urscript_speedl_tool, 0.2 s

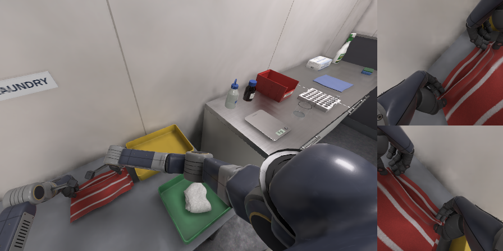R -342 681 375, 5 100 -5, -71 7 70, 10, tips 15 34 124, 21 58 124, 4 61 125, -12 61 122, -28 62 110. L -502 682 271, 3 100 -7, 35 -7 -93, 13, tips 15 -34 125, 21 -62 126, 4 -61 125, -13 -60 122, -27 -60 109. Base. Head -32 44. Camera 707, 0 70 71, 100 0 0

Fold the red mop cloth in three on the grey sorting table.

speedl(in_tool([-0.003, 0.015, -0.001, 0.00, 0.00, 0.00]), a=5) # right
rq_move(204) # right
set_thumb([-0.002, -0.011, 0.001]) # right
set_index([-0.003, 0.003, 0.001]) # right
set_middle([-0.002, 0.004, 0.001]) # right
set_ring([0.000, 0.014, 0.000]) # right
set_little([-0.003, 0.012, -0.003]) # right
speedl(in_tool([-0.002, -0.018, -0.002, 0.00, 0.00, 0.00]), a=5) # left
rq_move(205) # left
set_thumb([0.002, 0.008, -0.001]) # left
set_index([-0.002, -0.005, 0.000]) # left
set_middle([0.000, -0.003, 0.001]) # left
set_ring([0.000, -0.022, -0.002]) # left
set_little([-0.006, -0.027, 0.000]) # left
set_base([0.000, 0.000, 0.00])
set_head([0.00, 0.00])
